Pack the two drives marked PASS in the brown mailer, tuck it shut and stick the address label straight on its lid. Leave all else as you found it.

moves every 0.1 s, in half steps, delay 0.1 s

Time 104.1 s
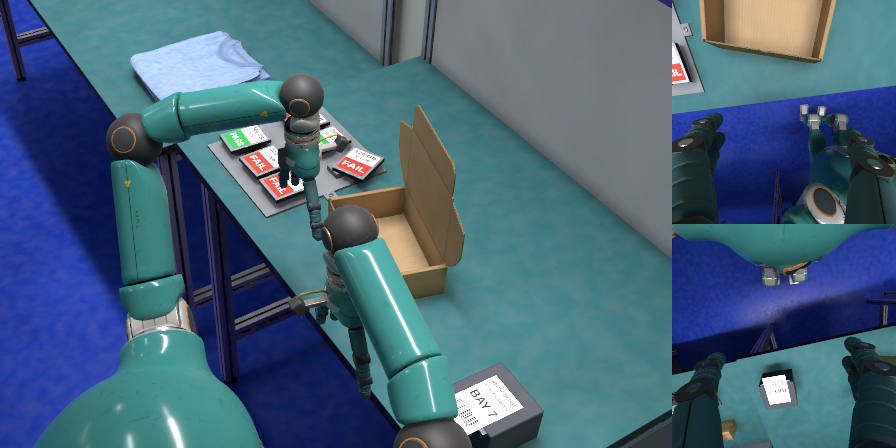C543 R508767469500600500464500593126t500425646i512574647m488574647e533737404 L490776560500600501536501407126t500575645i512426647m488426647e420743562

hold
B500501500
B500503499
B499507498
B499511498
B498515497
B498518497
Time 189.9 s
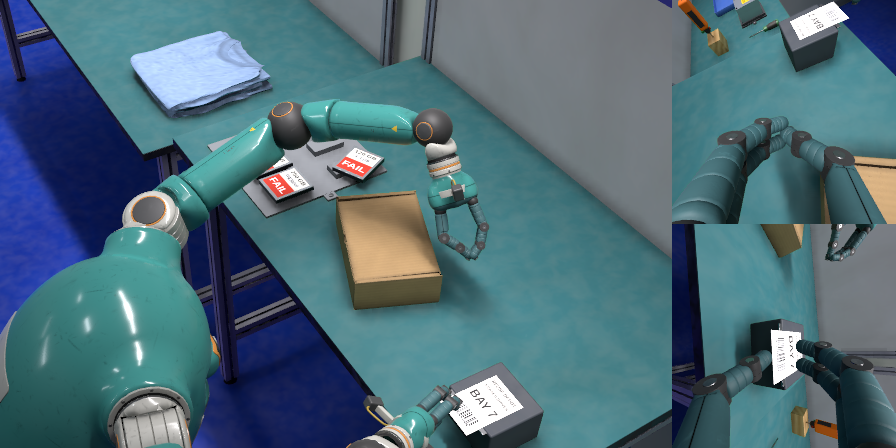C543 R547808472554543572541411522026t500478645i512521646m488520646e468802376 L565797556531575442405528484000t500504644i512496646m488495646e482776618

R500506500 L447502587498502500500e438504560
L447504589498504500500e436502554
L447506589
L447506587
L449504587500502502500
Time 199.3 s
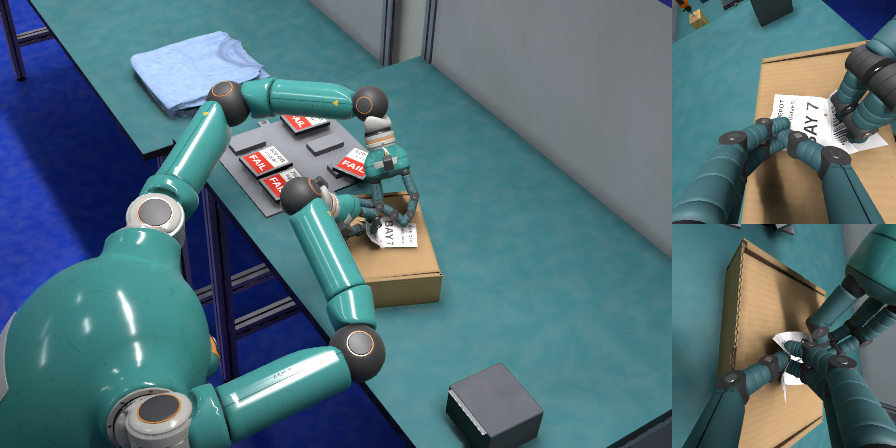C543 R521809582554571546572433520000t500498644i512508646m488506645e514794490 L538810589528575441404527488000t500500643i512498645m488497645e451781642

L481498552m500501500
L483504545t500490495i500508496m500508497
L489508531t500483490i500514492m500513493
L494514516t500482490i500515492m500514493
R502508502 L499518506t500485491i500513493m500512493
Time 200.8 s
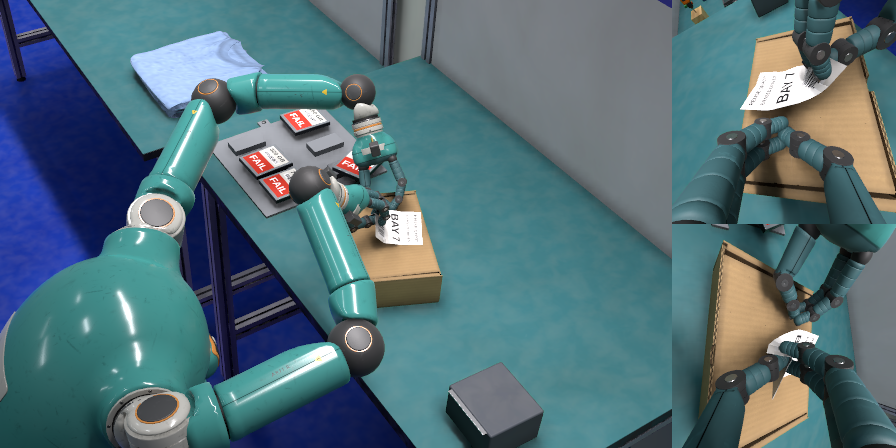C543 R526803582553572545572434520000t500498644i512503644m488506645e513790490 L533811600529574440405528488000t500503643i512497646m488496644e444781645

R520484502 Li500499500
R520486502
R520486502
R518484502
R516482502 Lt500502500
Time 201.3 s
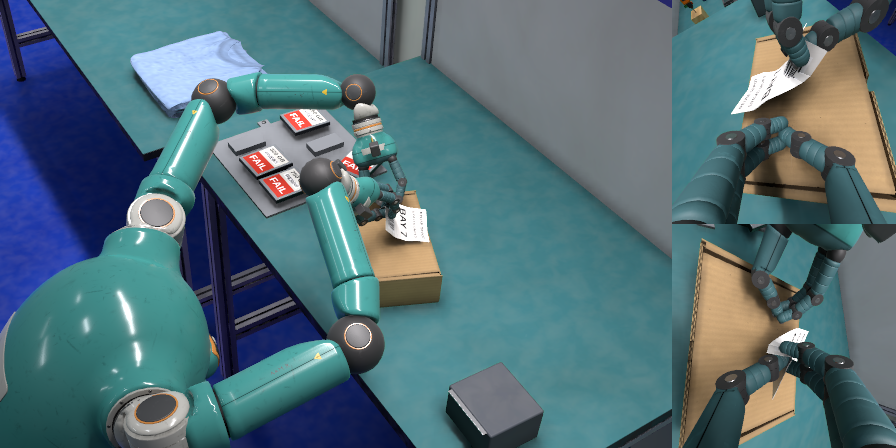C543 R530799582553572545572434521000t500498644i512503644m488506645e513788489 L533811600529574440405528488000t500503643i512496646m488496644e444781645

R516480504
R518482504 Lm500497502
R518484502 Lt500502501
R516482502
R516482502
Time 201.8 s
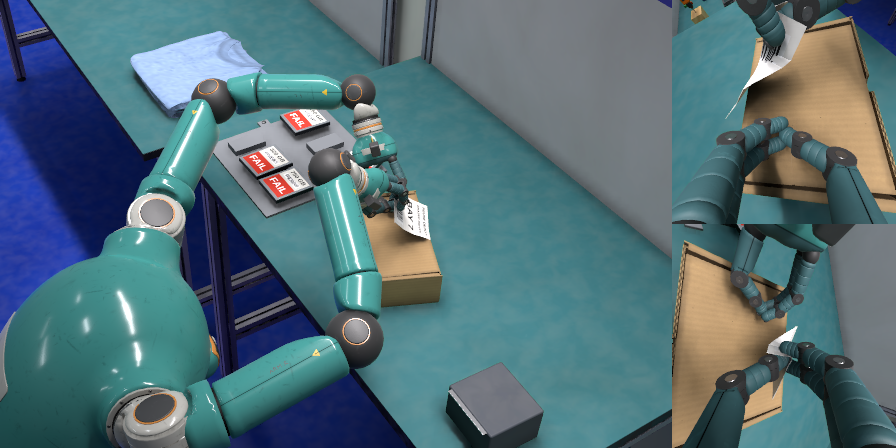C543 R534793582553572545572434521000t500498644i512503644m488506645e513784490 L533811600529574440405528488000t500504642i512496646m488496643e444781645

R512488503
R510494503
hold
hold
hold
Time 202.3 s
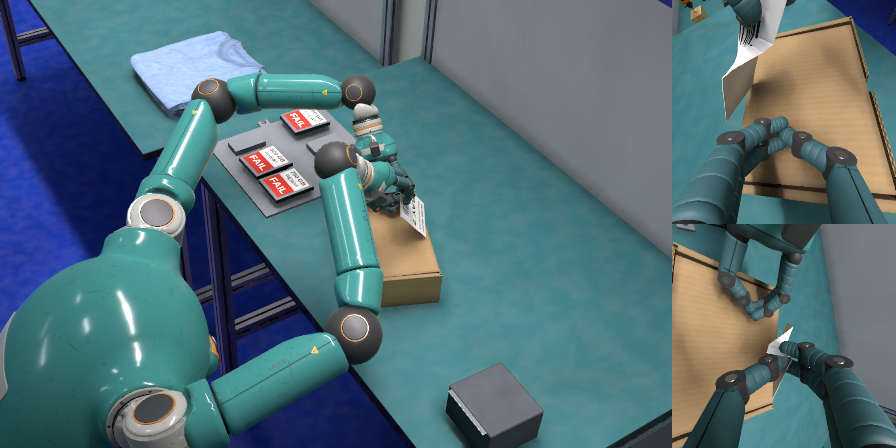C543 R536790582553571545572433520000t500498644i512503644m488506645e512783490 L533811600529574440405528488000t500504643i512496646m488496643e444781645

hold
Rt500510495i500490495m500490495
R506504505
hold
R506504505
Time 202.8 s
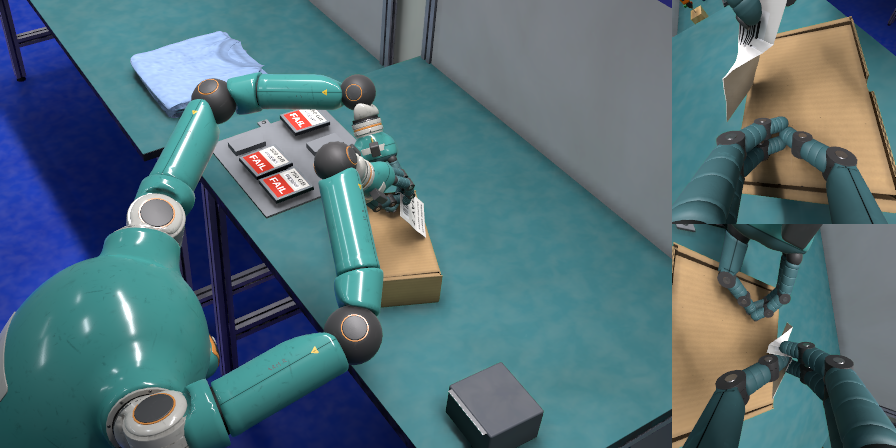C543 R536791582553571545572433520000t500498644i512504644m488506645e512783490 L533811600529574440405528488000t500504643i512496646m488496643e444781645

hold
hold
R498502504490498495500 L501516506
R491500505481498490500 L503506506
R487498509475496487500e477466524 L505494507e506504499
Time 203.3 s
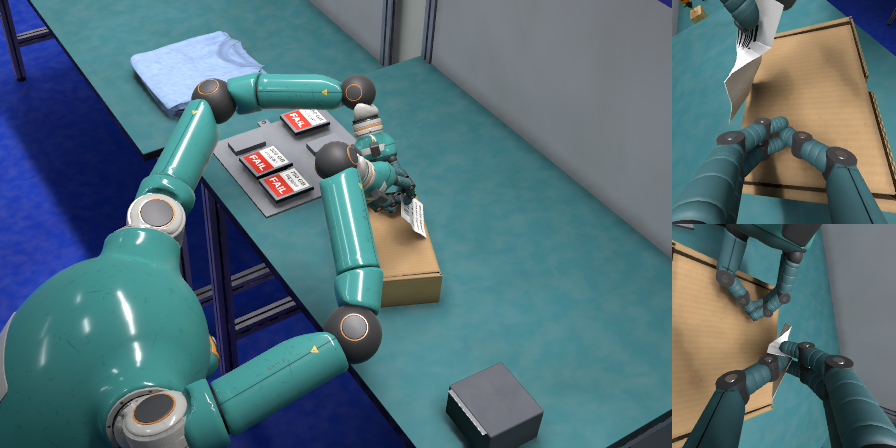C543 R536791582555572542570433524000t500498644i512504644m488506645e511781492 L533811600528575440404527488000t500504643i512496646m488495644e444781644

R483500506473496485500 L506480505m500498502e511490495
R479502504476496481500 L512468503e515484491
R474504503480498480500 L516464506
R473510505490500483500 L519474508
R473512505497500486500 L517478508m500501500
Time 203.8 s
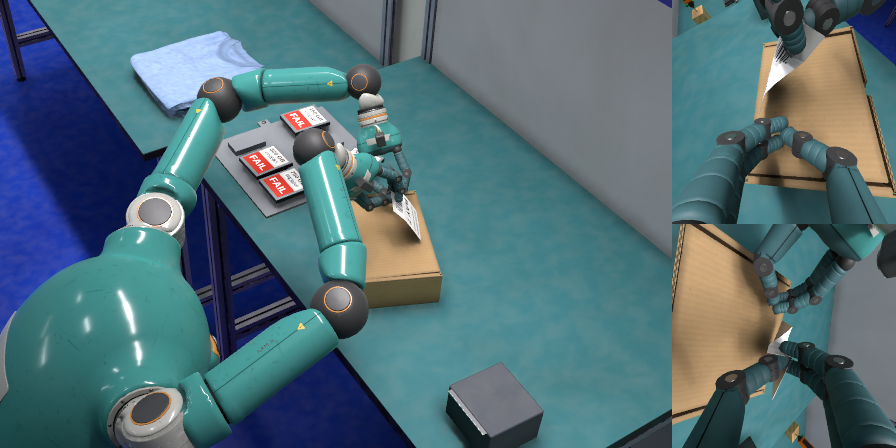C543 R531791584564571530559430539000t500498644i512504644m488506645e506776497 L535805602528575440404526488000t500504643i512496646m488493646e447779643

R482512502501500490500 L510488503m500502500
R490506499501500494500
hold
hold
R500502500
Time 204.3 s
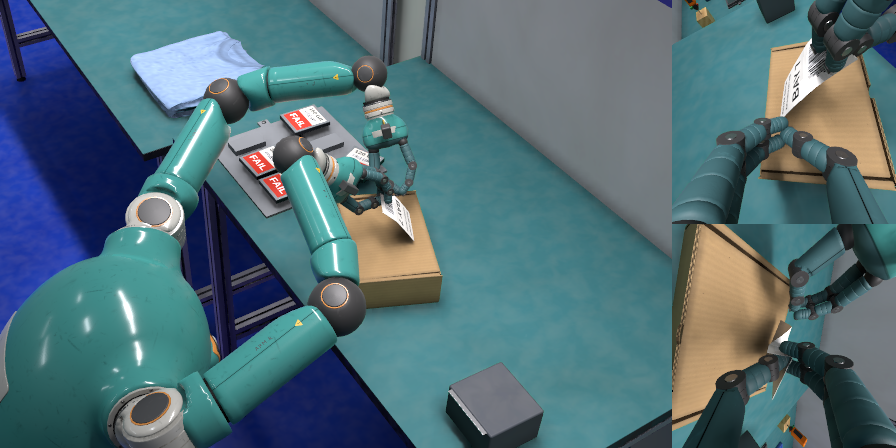C543 R527793584570565529553425540000t500498644i512504644m488506645e506776498 L537802603528575440404526488000t500505643i512496646m488495646e450779642

Lm500501499
Lm500502499
R494510499500500502500 L502502496
R488522499499500506500 L503502492
R484530498499500508500 L503502490t500499500
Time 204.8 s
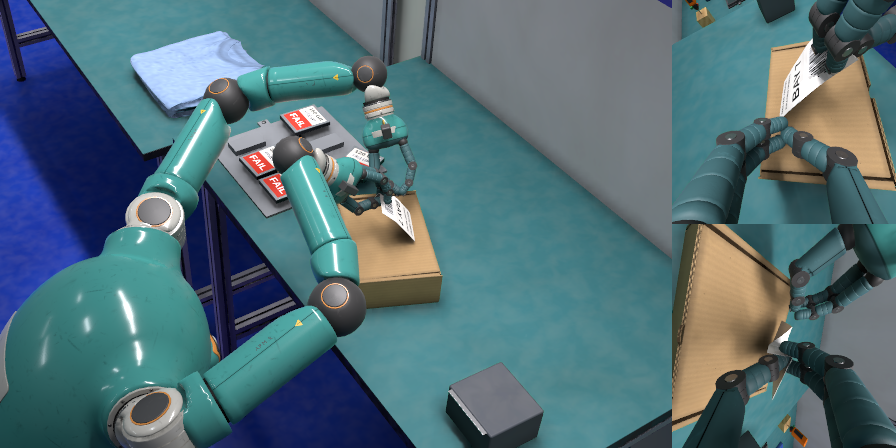C543 R527794584569566529554426540000t500498644i512504644m488506645e506777498 L538802603528575440404526488000t500505643i512496646m488495646e450779642

R484530498499500508500 L503502488i500501500
R484530498499500508500 L501502488
R486532499499500508500 L501502488
R490530499499500508500 L501502488
R492528499499500508500 L503502488t500499500
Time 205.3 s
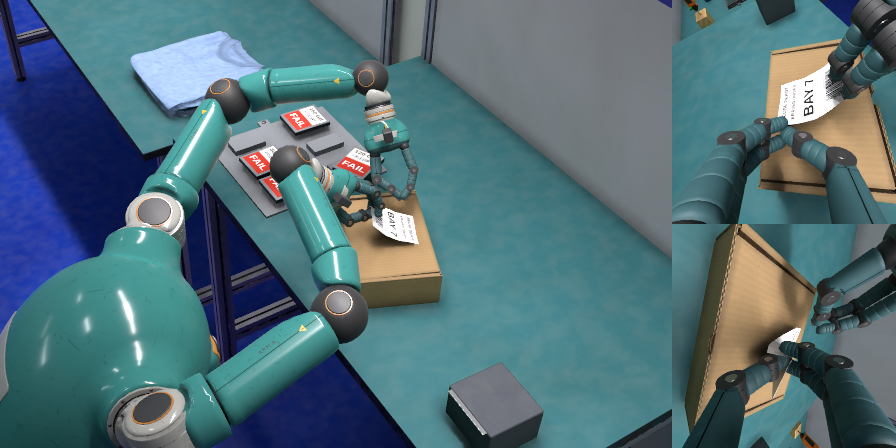C543 R523802584565571529559430540000t500498644i512504644m488506645e507782499 L538803600528575441404526488000t500505643i512496646m488495646e451779642

R494526499497500508500 L503502490
R496522500497500508500 L503502490
R498516500499500506500 L501500494
R498510500500500504500t500510495m500488495
R500510500500500504500t500512494i500487494m500486494
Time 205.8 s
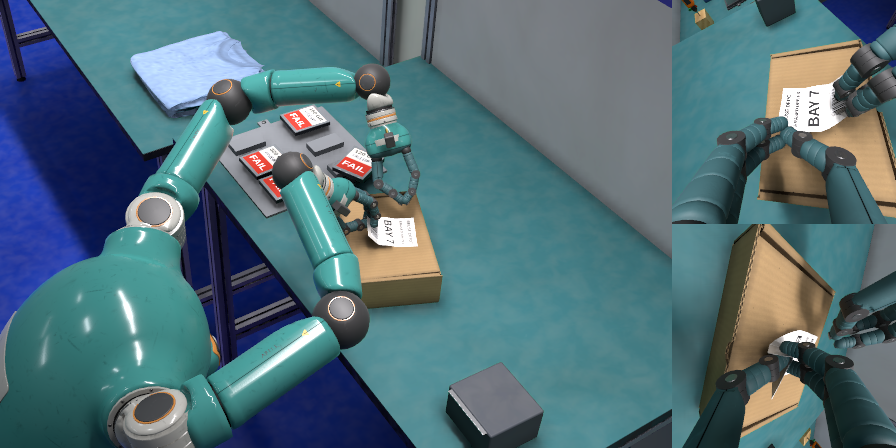C543 R521807583560575528563434541000t500499644i512504645m488506645e507785499 L539803597528575441404526488000t500505644i512496646m488495646e452779641

Rt500513492i500485492m500484492
Rt500515491i500484491m500482490
Lt500499500
hold
R500500500498500496500t500514492i500484492m500482491 Li500501500
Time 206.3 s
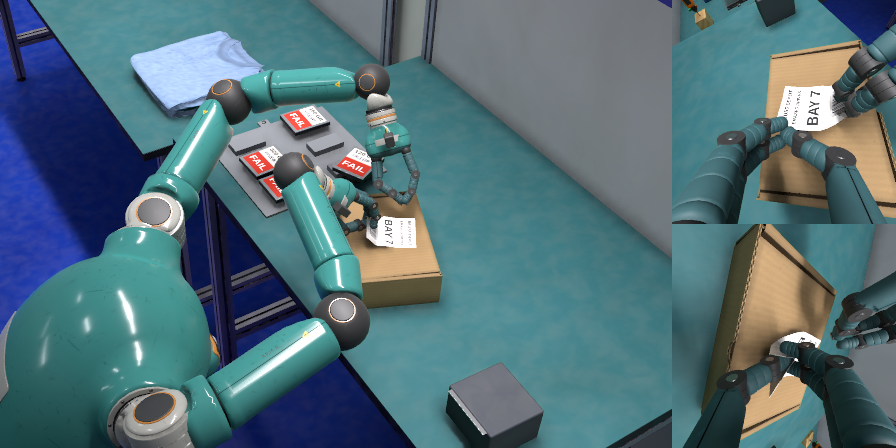C543 R521808583559576528564435541000t500500643i512504644m488506645e508785499 L539803597528575441404526488000t500505644i512496646m488495646e451779641

R500494500499498490500
R500488500501498486500
R502484498503496486500e503484492
R501490494501490490500
R501498492501486494500
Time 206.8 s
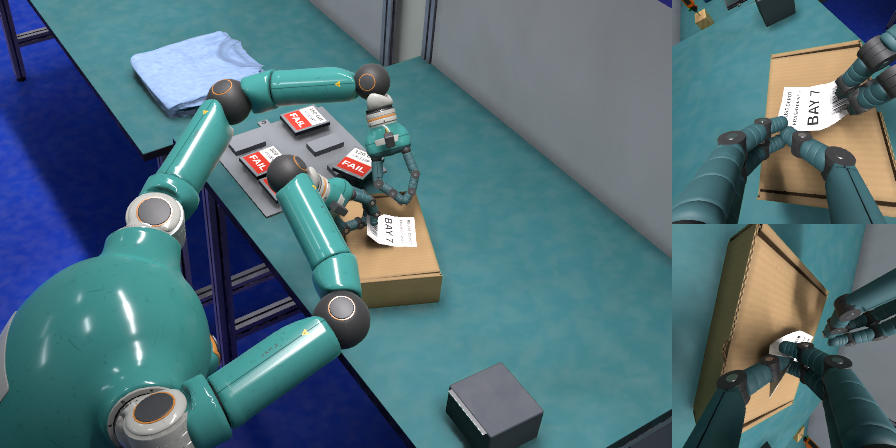C543 R521806583565570529558430541000t500499644i512503644m488506645e508784498 L539803597528575440404526488000t500504644i512496647m488495646e451779641

R501502490500484496500
R501504492500486498500 Li500502499
R501508494
R498510498
hold
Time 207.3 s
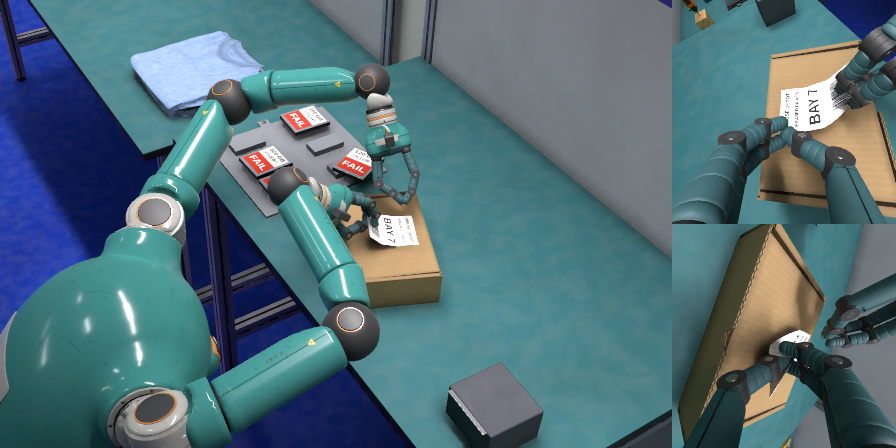C543 R521806581563568537550428547000t500499644i512503644m488505645e511785493 L539803597528575441404526488000t500505644i512496646m488495646e452779641

hold
R500502500
hold
hold
hold
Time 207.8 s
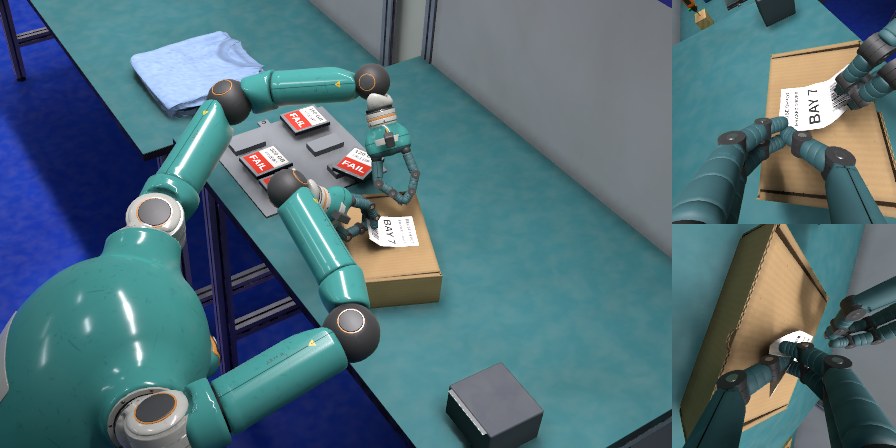C543 R521807581563568537550428547000t500499644i512503644m488505645e511785493 L539803597528575440404526488000t500505644i512496646m488495646e452779641

R498498500
R496496498
hold
hold
hold
